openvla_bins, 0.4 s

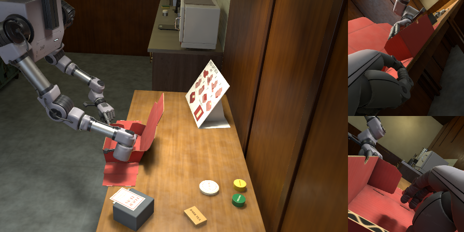R -245 141 1677, -8 42 90, 7 -90 42, 50, tips 15 15 122, 23 80 126, 5 80 125, -14 81 122, -35 81 109. L -381 57 1917, 24 97 8, -52 6 85, 0, tips 33 -78 95, 27 -111 121, 5 -40 64, -11 -37 58, -27 -36 55. Base. Camera 1763, 5 -87 -49

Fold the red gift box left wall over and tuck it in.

128 128 128 128 128 128 160 129 130 128 128 128 128 128 128 128 128 128 128 128 128 128 122 102 175 111 113 100 0 128 128 128 128 128 128 128 128 128 128 128 128 128 128 128 128 128 128
